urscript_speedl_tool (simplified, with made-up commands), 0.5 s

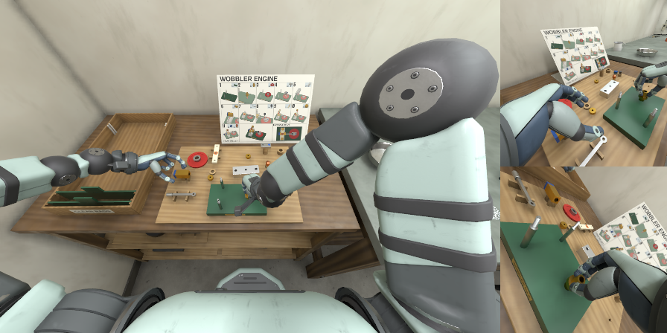R -4 524 280, -6 100 3, -35 -5 94, 10, tips 13 26 105, 20 49 105, 5 49 105, -8 36 48. L -240 452 317, 67 70 -25, -34 0 -94, 50, tips 13 -8 105, 20 -70 106, 5 -70 105, -8 -34 56. Base. Head 0 53. Camera 595, 0 80 60, 100 0 0

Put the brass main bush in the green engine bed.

right: speedl(in_tool([-0.001, -0.001, 0.022, -0.02, 0.01, 0.00]), a=5)
right: rq_move(255)
right: set_thumb([0.000, 0.000, 0.000])
right: set_index([0.000, 0.000, 0.000])
right: set_middle([0.000, 0.000, 0.000])
right: set_ring([0.000, 0.000, 0.000])
left: speedl(in_tool([0.001, 0.001, 0.000, 0.00, 0.00, 0.00]), a=5)
left: rq_move(96)
left: set_thumb([0.000, 0.000, 0.000])
left: set_index([0.000, 0.000, 0.000])
left: set_middle([0.000, 0.000, 0.000])
left: set_ring([0.000, 0.000, 0.000])
set_base([0.000, 0.000, 0.000])
set_head([0.00, 0.00])
